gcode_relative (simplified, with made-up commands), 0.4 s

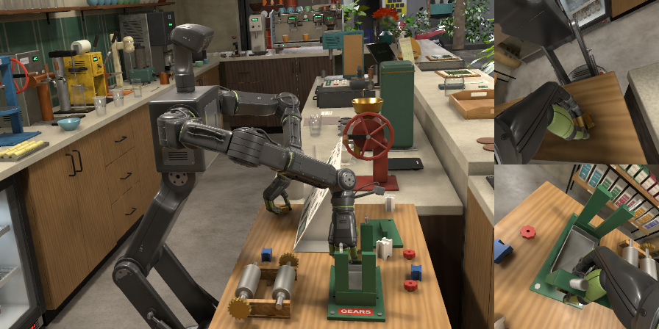R 562 -349 58, 11 24 -96, -8 -97 -25, 25, tips 13 5 126, 21 44 119, 5 46 117, -12 47 115, -25 51 104. L 291 135 12, 18 15 -97, 92 32 22, 24, tips 14 -5 126, 20 -43 119, 4 -45 117, -11 -44 113, -23 -47 103. Base. Camera 563 -1758 767, -19 94 -28, 98 17 -7

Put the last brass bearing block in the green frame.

T1 G91 G1 X0.3 Y0.9 Z37.6 A0.0 B0.0 C0.0 S0.0
T1 M100 (thumb) 1.5 30.3 -4.1
T1 M100 (index) -0.8 -16.6 -7.0
T1 M100 (middle) 0.1 -4.7 -2.1
T1 M100 (ring) -0.5 -7.2 2.7
T1 M100 (little) -0.3 -10.0 1.0
T2 G91 G1 X0.5 Y0.2 Z63.0 A0.0 B0.0 C0.0 S8.8
